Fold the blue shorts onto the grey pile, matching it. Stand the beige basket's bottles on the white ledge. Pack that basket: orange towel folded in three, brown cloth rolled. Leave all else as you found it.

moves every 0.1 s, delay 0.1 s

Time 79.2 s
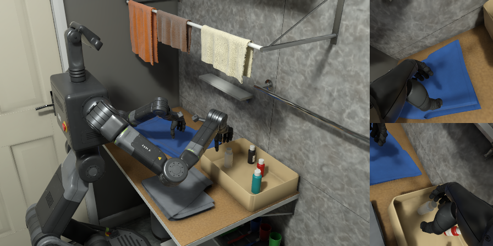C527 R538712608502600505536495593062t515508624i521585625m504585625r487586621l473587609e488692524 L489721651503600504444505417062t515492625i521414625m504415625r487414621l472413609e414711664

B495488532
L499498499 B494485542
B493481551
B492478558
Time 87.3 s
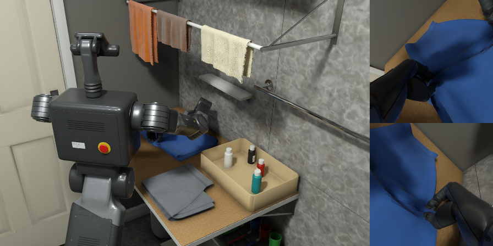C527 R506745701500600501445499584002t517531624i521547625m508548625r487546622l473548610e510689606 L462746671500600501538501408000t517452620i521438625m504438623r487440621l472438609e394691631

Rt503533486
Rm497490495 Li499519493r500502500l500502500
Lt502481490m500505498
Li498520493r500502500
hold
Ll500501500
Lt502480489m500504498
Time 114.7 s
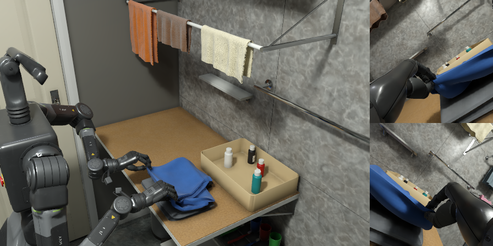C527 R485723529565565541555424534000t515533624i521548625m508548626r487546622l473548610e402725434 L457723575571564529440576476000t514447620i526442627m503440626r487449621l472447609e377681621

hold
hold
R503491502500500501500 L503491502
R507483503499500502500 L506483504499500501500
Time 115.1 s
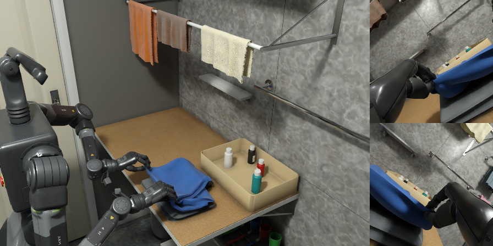C527 R485723529565564541554423534000t515533624i521548625m508548626r487546622l473548610e401725434 L456723574571564529440576476000t514447620i526442627m503440626r487449621l472447609e377682621

R509478505 L508478505499500502500e502483507
R508479505498500502500 L508479505499500503500e503482507
R509479505498500502500 L509477506e502483507
R509478505499500502500 L509477506499500502500e501484506
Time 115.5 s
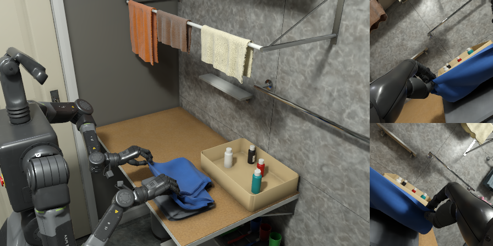C527 R488716531563566540556425535000t515533624i521548625m508548626r487546622l473548610e411724434 L459716576569566528438575475000t514447620i526442627m503440626r487449621l472447609e378676623

R510478506499500502500 L510477506499500502500e501483506
R511477506499500502500 L510477506499500502500e502482505
R511476506498500502500 L511477507499500503500
R512475507498500502500 L512476508499500503500
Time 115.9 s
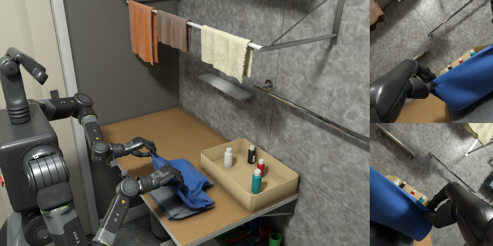C527 R492707533561569538558428537000t515533624i521548625m508548626r487546622l473548610e422723438 L463707578567569527436572474000t514447620i526442627m503440626r487449621l472447609e378669625

R513475507499500502500 L512475508
R514475507499500502500 L513474508499500502500
R514474507499500502500 L514473508499500502500e502480503
R515472507499500502500 L515472508499500502500e503476503
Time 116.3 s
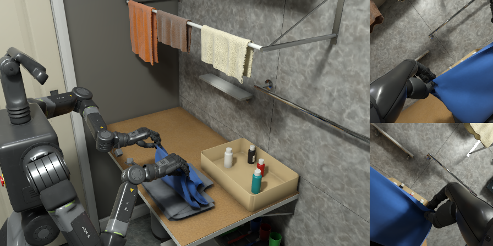C527 R498696537559572537561431538000t515533624i521548625m508548626r487546622l473548610e437720446 L469696582564572526433569473000t514447620i526442627m503440626r487449621l472447609e379660627

R516472507499500502500 L516472508499500502500
R517473508499501502500 L517473508499500502500
R518474508499501502500 L517475509499500502500
R518476508499500502500 L518476509
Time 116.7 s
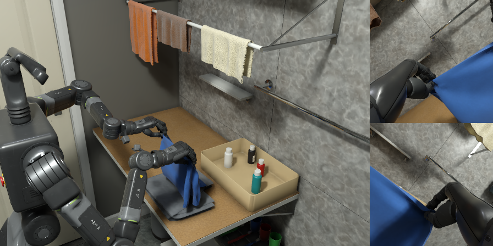C527 R504687540557574536563433539000t515533624i521548625m508548626r487546622l473548610e445716453 L476687585562574525431567472000t514447620i526442627m503440626r487449621l472447609e380654628

R519480508499500502500e523483514 L518479509500500502500
R519483509499500501500 L519483509500500502500
R521485509499500501500 L521485509499500502500e506487497
R522488509499500501500 L522488510e507489496
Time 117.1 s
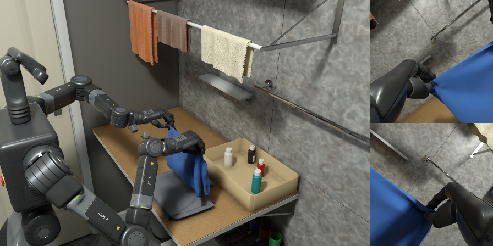C527 R513678544555577534565436541000t515533624i521548625m508548626r487546622l473548610e456708461 L485678590559577524429564471000t514447620i526442627m503440626r487449621l472447609e383647627

R523489509500500501500 L523488510500500501500e510491494
R523491509500500501500 L523491510e510494494
R523492509 L523492510500500501500
R523493508500500500500 L523493509
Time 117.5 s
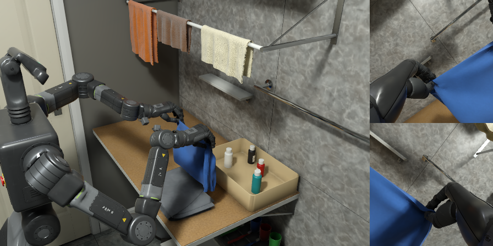C527 R522675548553578533566438541000t515533624i521548625m508548626r487546622l473548610e461704465 L493675593558578524428563471000t514447620i526442627m503440626r487449621l472447609e386645625

R522496508499500500500 L522496509
R522498508 L521498509500500500500
R520499509500500500500 L520500509
R519501508 L519501509e512499491
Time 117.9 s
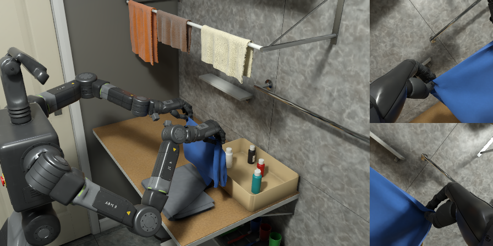C527 R531673552552579533567438542000t515532624i521548625m508548626r487546622l473548610e464699469 L503673597557579523427562471000t514447620i526442627m503440626r487449621l472447609e390644622

R519501508 L518502509
R518502507 L517501509
R511501505 L510502506
L503500503
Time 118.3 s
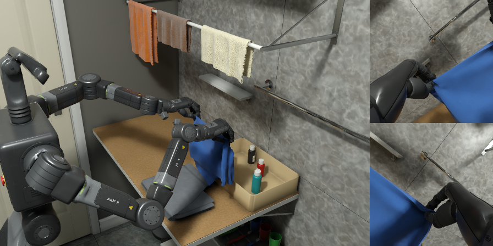C527 R540674556552579532567439542000t515532624i521548625m508548626r487546622l473548610e466696473 L511674601557579523427561470000t514447620i526442627m503440626r487449621l472447609e395644618

hold
hold
hold
R499499499
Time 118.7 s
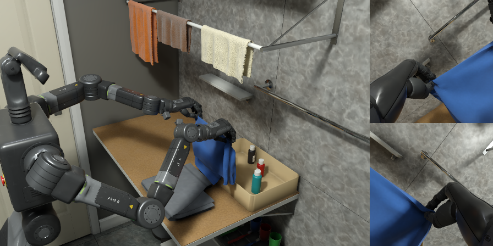C527 R541674556552579533567438542000t515532624i521548625m508548626r487546622l473548610e466695473 L512674602557579523427562471000t514447620i526442627m503440626r487449621l472447609e395644618

L499499500
hold
hold
hold
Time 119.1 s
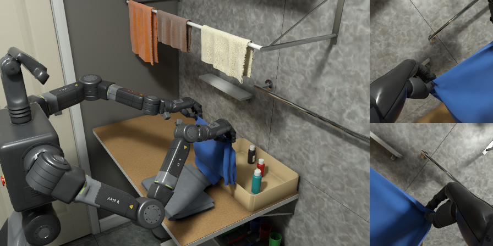C527 R541675556552579533567438542000t515532624i521548625m508548626r487546622l473548610e466695473 L512675602557579523427562470000t514447620i526442627m503440626r487449621l472447609e395645618

hold
hold
hold
hold
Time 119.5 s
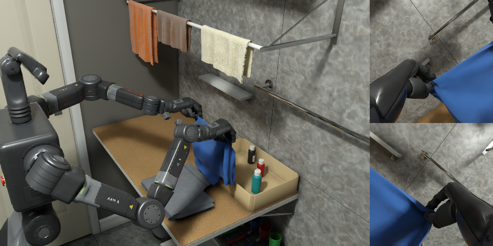C527 R541675556552579533567438542000t515532624i521548625m508548626r487546622l473548610e466695473 L512675601557579523427562471000t514447620i526442627m503440626r487449621l472447609e395645618

hold
hold
hold
hold
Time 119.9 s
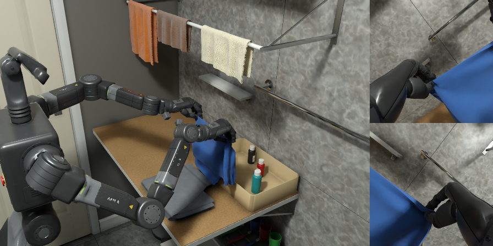C527 R541675556552579533567438542000t515532624i521548625m508548626r487546622l473548610e466695473 L512675602557579523427562471000t514447620i526442627m503440626r487449621l472447609e395645618

hold
hold
hold
hold
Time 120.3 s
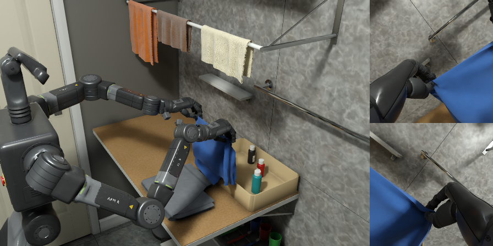C527 R541675556552579533567438542000t515532624i521548625m508548626r487546622l473548610e466695473 L512675602557579523427562471000t514447620i526442627m503440626r487449621l472447609e395645618

hold
hold
hold
hold
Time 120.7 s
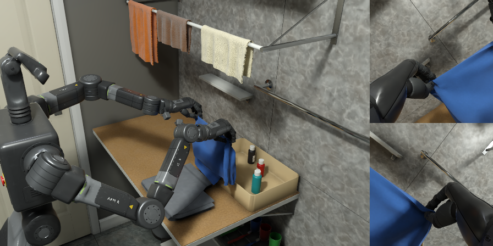C527 R541675556552579533567438542000t515532624i521548625m508548626r487546622l473548610e466695473 L512675602557579523427562471000t514447620i526442627m503440626r487449621l472447609e395645618

R499505499 L499505499
R500511498 L499511498
R500515497 L500515498
R500514497 L500514498
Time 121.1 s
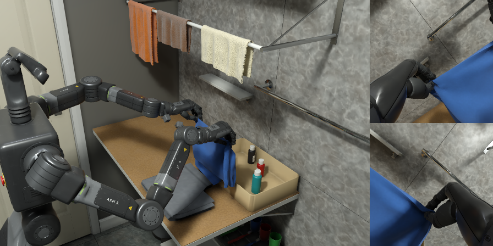C527 R541678556552579533567438542000t515532624i521548625m508548626r487546622l473548610e466697472 L513678601557579523427562471000t514447620i526442627m503440626r487449621l472447609e396646618

R500514497 L500514498
R500514497 L499514498
R500515498 L499515498e502507498
R499515497501500499500 L499515498500500499500
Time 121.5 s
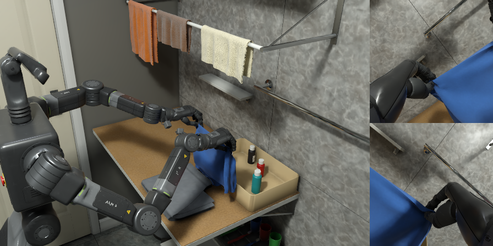C527 R541684555552579533567438542000t515532624i521548625m508548626r487546622l473548610e463700471 L513684600557579523427562471000t514447620i526442627m503440626r487449621l472447609e396651617

R498516496 L498516497
R497515495501500498500 L496515496501500498500
R495515496501500498500 L495514496
R494513496501500498500 L493513496501500498500
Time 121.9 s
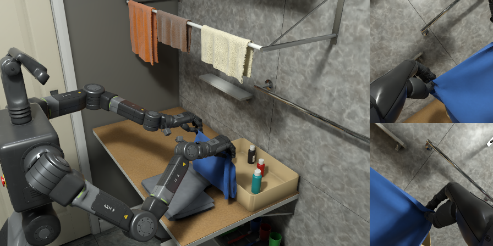C527 R541692554554577534565437541000t515532624i521548625m508548626r487546622l473548610e461704468 L513692599559577524428563471000t514447620i526442627m503440626r487449621l472447609e397655616

R491510496 L490511497500500498500
R488508495 L487509497
R484507495500500499500 L484507496500500499500e493504505
R482506495 L482506496e492502506
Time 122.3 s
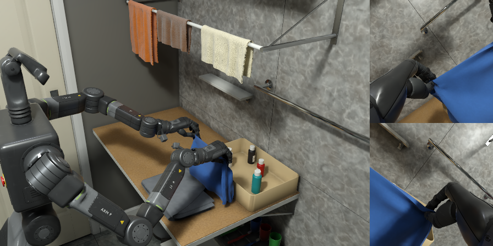C527 R537696552555576534565435541000t515533624i521548625m508548626r487546622l473548610e457708466 L509696597560576524429565471000t514447620i526442627m503440626r487449621l472447609e395660617

R480506495501501499500e489510491 L480506496501500499500
R480506495e488510492 L479507496
R481507495 L480507495
R482507495500500499500 L481507495500500499500
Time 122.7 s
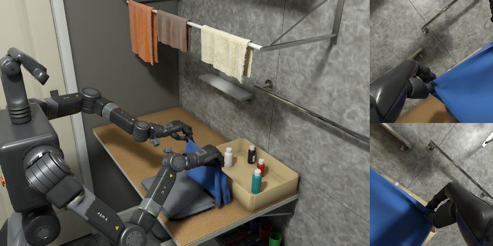C527 R529700550556575535564434539000t515533624i521548625m508548626r487546622l473548610e450713461 L500700595561575525430566472000t514447620i526442627m503440626r487449621l472447609e390662621

R482508495 L482507496
R482507495501500499500 L482507496500500499500
R482507495 L482507495501500499500
R482508494 L481508495e492505504
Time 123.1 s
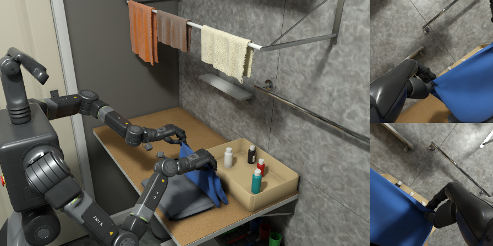C527 R522703548557574535563433539000t515533624i521548625m508548626r487546622l473548610e446716459 L494703593562574525431567472000t514447620i526442627m503440626r487449621l472447609e387664622

R482508494500500499500 L482508494500500499500e492504504
R482508494 L483507494500500499500
R483508493501499499500 L483507494501500499500
R484508493501499499500 L483508494501500499500
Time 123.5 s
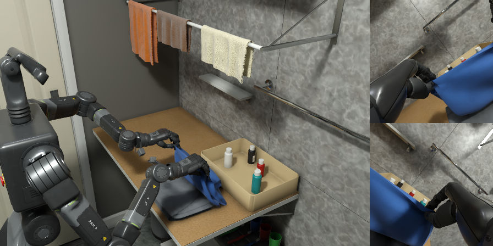C527 R514707545557573536562432539000t515533624i521548625m508548626r487546622l473548610e437721455 L486707591563573526432568472000t514447620i526442627m503440626r487449621l472447609e383668624

R484508492501500498500 L483508492500501498500
R484508492 L483508493500500498500
R484508492501500498500 L484508493501500498500e495506501
R484508492501500498500 L484508493
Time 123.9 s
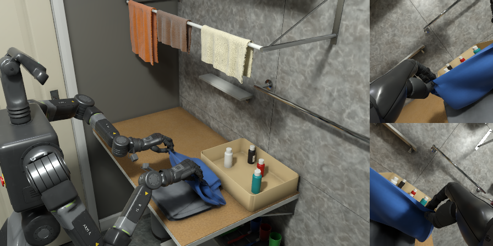C527 R509710543559572537561431538000t515533624i521548625m508548626r487546622l473548610e432723452 L480710588565572526434570473000t514447620i526442627m503440626r487449621l472447609e380671624

R485508492 L484508492501500499500
R485508492501500499500 L484508492500500498500
R486508493501500498500 L485508493500500498500
R486509493 L486508493501500499500
